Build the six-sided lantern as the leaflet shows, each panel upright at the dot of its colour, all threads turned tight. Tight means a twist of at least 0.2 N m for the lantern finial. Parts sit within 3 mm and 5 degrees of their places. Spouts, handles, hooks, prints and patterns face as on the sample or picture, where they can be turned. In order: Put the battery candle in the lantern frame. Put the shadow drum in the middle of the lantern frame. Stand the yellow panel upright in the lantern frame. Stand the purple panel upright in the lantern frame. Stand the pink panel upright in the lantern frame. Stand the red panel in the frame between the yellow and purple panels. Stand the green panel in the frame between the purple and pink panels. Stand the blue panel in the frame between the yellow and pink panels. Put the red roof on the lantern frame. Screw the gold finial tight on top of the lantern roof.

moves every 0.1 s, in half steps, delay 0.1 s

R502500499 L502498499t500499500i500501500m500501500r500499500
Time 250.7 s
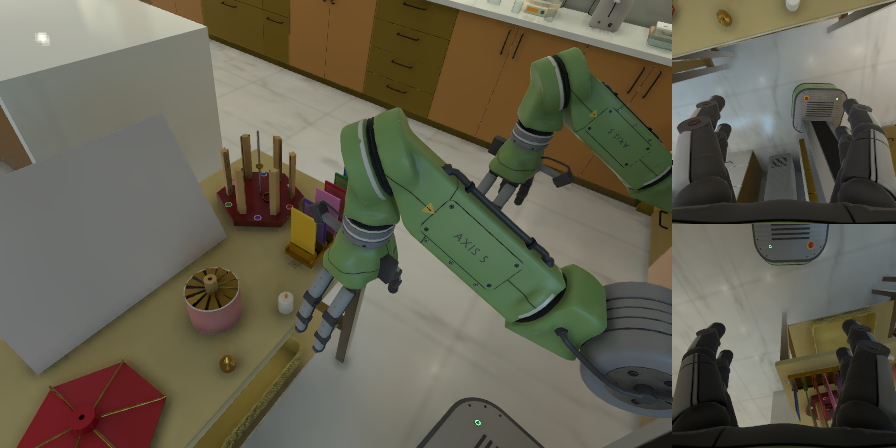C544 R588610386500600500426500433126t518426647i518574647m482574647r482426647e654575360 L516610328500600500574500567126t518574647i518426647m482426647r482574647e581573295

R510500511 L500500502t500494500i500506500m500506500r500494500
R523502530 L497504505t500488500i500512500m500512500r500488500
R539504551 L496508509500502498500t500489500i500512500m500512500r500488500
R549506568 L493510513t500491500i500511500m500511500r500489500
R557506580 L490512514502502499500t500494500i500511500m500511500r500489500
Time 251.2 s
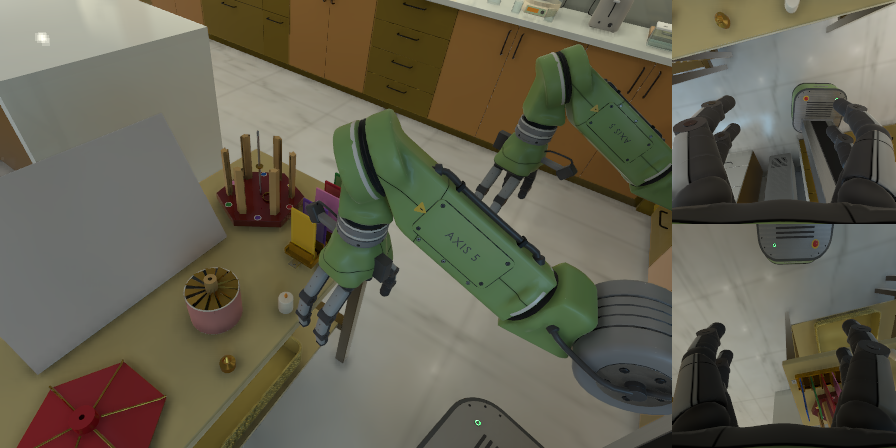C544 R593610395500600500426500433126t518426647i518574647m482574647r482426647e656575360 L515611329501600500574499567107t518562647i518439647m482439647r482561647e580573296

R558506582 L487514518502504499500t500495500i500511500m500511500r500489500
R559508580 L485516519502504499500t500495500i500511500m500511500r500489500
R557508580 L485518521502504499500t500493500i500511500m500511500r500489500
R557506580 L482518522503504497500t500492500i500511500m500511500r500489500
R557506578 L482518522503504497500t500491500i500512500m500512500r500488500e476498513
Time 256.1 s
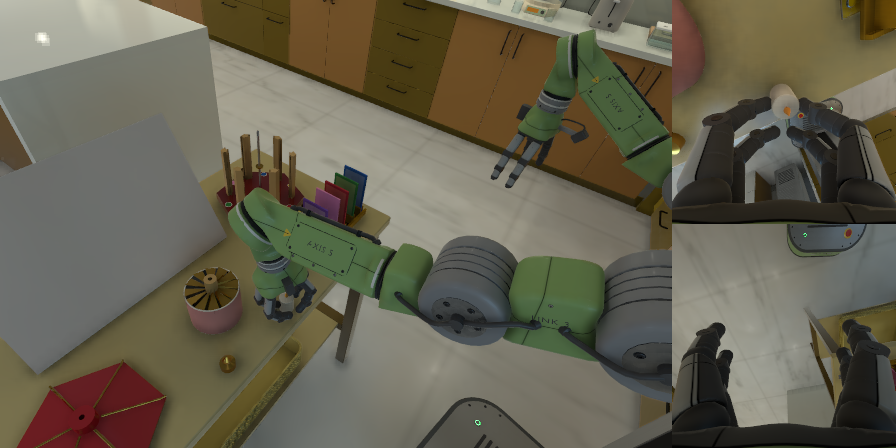C544 R619614431500600500426500433126t518426647i518574647m482574647r482426647e658574369 L493657357518598507583481553025t518521646i518480646m482493641r482506641e548581315

L506462499t500488497i500517494m500502500r500498500
L519444498t500491498i500514496m500499502r500501502
L532434497t500493498i500510497m500496502r500504502
L542434498t500495498i500508498m500494502r500506502
L546440499t500496499i500506498m500493502r500507502
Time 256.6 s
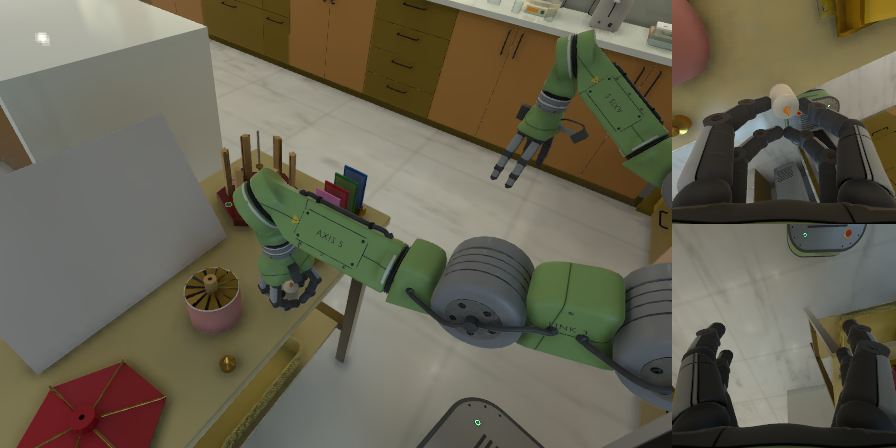C544 R619614431500600500426500433126t518426647i518574647m482574647r482426647e658574369 L496646357518598507583481553026t518521646i518479646m482492643r482507643e552579313

L539456501t500497499i500505499m500494502r500506502
L529472501i500504499m500495502r500505502
L515484499t500498499m500496501r500504501
Lt500498500i500503499m500497501r500503501
L502500499
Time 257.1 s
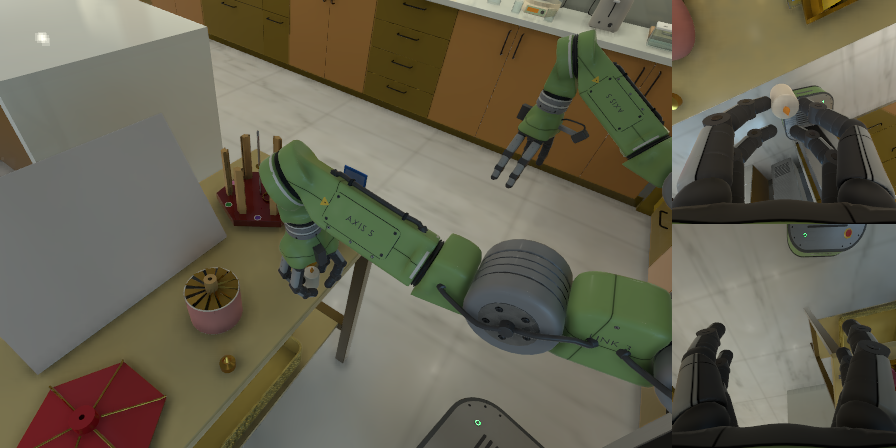C544 R619614431500600500426500433126t518426647i518574647m482574647r482426647e658574369 L505635357518598507583481553027t518522646i518479647m482484645r482516646e559577311

Lt500496499i500506498m500502499r500498499
Lm500502499r500498499
Li500505499m500501500r500499500
Lt500498499i500504499m500499500r500501500 B502500500
B508499501
